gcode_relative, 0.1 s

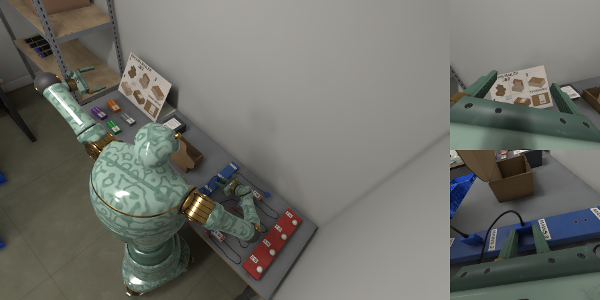R 429 -175 48, 19 85 -50, 98 -21 1, 31. L 388 632 404, 95 -29 -7, -29 -86 -41, 110. Base. Camera -329 -389 1394, 58 18 -80, 49 -85 17

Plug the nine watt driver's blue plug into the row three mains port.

T1 G91 G1 X0.1 Y-0.1 Z5.9 A0.5 B0.1 C0.0 S0.0
